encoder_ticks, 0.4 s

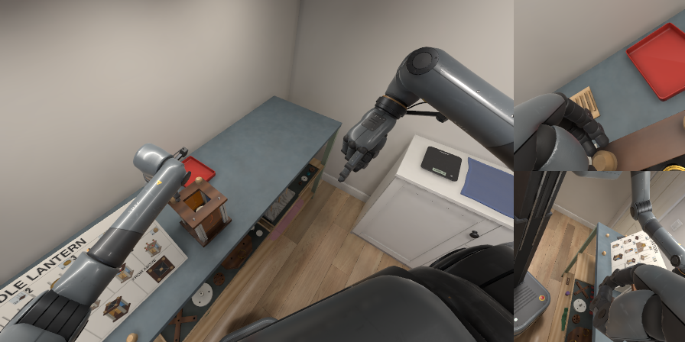R joints -15 80 27 116 122 -99 -74, 368 -394 406, -2 -3 -100, -17 98 -3, 0, tips 35 77 94, 30 110 121, 6 40 65, -13 37 60. L joints 35 20 -41 85 19 -96 84, 597 104 201, -24 -20 -95, -72 -62 31, 30, tips 16 -24 123, 26 -71 125, 6 -70 124, -13 -40 66. Torso joints 898. Base. Camera 123 -28 799, 61 -23 -76, -35 -94 0
1878,2953,2353,3363,3439,919,1201,0,35,77,94,30,110,121,6,40,65,-13,37,60,2446,2276,1584,3014,2266,958,3009,30,16,-24,123,26,-71,125,6,-70,124,-13,-40,66,898,0,0,2048

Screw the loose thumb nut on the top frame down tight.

1879,2953,2352,3362,3440,919,1201,0,35,77,94,29,110,121,6,40,65,-13,37,60,2445,2281,1581,3017,2270,964,2992,19,16,-28,123,25,-65,124,6,-63,124,-13,-40,67,898,0,0,2048
